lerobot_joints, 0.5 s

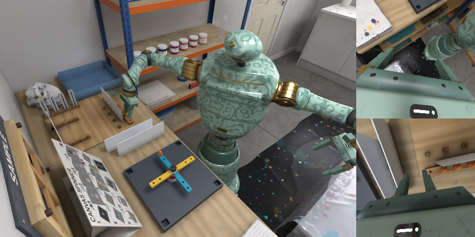R joints 123 107 -109 125 112 -107 81, 341 -501 139, 18 -9 -98, -47 -88 0, 34. L joints -24 80 60 110 163 -122 -10, 360 411 274, 15 -54 -83, -96 -27 1, 110. Torso joints 288. Base. Camera 1047 73 934, -68 -26 -68, -40 91 4
{"right_j1.pos": 122.9, "right_j2.pos": 106.7, "right_j3.pos": -109.3, "right_j4.pos": 125.0, "right_j5.pos": 112.3, "right_j6.pos": -107.4, "right_j7.pos": 81.1, "right_grip.pos": 31, "left_j1.pos": -24.5, "left_j2.pos": 79.9, "left_j3.pos": 60.3, "left_j4.pos": 110.3, "left_j5.pos": 163.0, "left_j6.pos": -121.7, "left_j7.pos": -9.7, "left_grip.pos": 100, "t1.pos": 288.0, "forward.pos": 0.0, "left.pos": 0.0, "turn_left.pos": 0.0}

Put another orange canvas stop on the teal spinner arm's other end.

{"right_j1.pos": 125.0, "right_j2.pos": 122.1, "right_j3.pos": -108.7, "right_j4.pos": 120.0, "right_j5.pos": 109.3, "right_j6.pos": -108.8, "right_j7.pos": 62.0, "right_grip.pos": 31, "left_j1.pos": -24.4, "left_j2.pos": 80.1, "left_j3.pos": 60.5, "left_j4.pos": 110.3, "left_j5.pos": 163.2, "left_j6.pos": -121.9, "left_j7.pos": -9.4, "left_grip.pos": 100, "t1.pos": 286.4, "forward.pos": -0.1, "left.pos": 0.1, "turn_left.pos": 0.0}
